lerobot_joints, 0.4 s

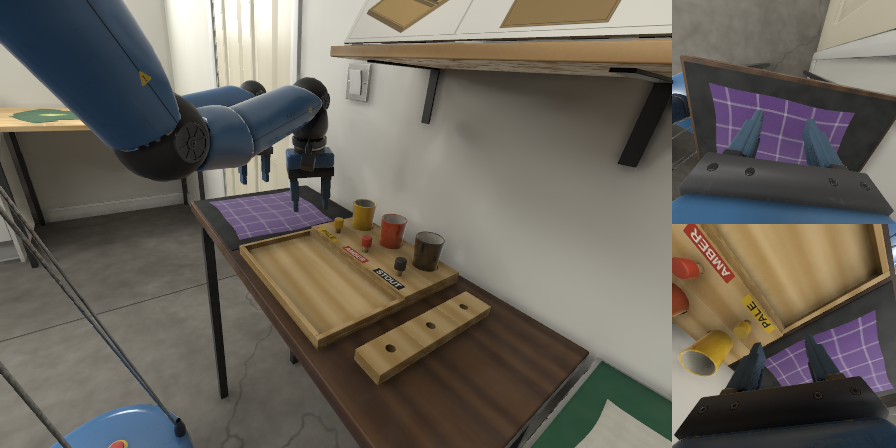R joints -29 26 76 0 -95 -39, 554 46 90, 11 7 -99, -92 38 -7, 56. L joints 14 20 82 0 -102 -104, 540 333 66, 0 0 -100, 100 0 0, 56. Torso joints 727. Base. Camera 196 -521 359, 55 72 -43, 81 -58 8
{"right_j1.pos": -28.7, "right_j2.pos": 26.4, "right_j3.pos": 75.6, "right_j4.pos": 0.4, "right_j5.pos": -94.7, "right_j6.pos": -38.8, "right_grip.pos": 60, "left_j1.pos": 14.3, "left_j2.pos": 19.7, "left_j3.pos": 81.9, "left_j4.pos": -0.1, "left_j5.pos": -101.8, "left_j6.pos": -104.2, "left_grip.pos": 60, "t1.pos": 726.5, "forward.pos": 0.0, "left.pos": 0.0, "turn_left.pos": 0.0}

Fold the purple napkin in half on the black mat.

{"right_j1.pos": -34.4, "right_j2.pos": 34.0, "right_j3.pos": 63.0, "right_j4.pos": 0.1, "right_j5.pos": -95.3, "right_j6.pos": -48.8, "right_grip.pos": 60, "left_j1.pos": 14.3, "left_j2.pos": 19.7, "left_j3.pos": 81.9, "left_j4.pos": -0.1, "left_j5.pos": -101.9, "left_j6.pos": -104.2, "left_grip.pos": 60, "t1.pos": 726.5, "forward.pos": 0.1, "left.pos": -0.2, "turn_left.pos": 0.0}
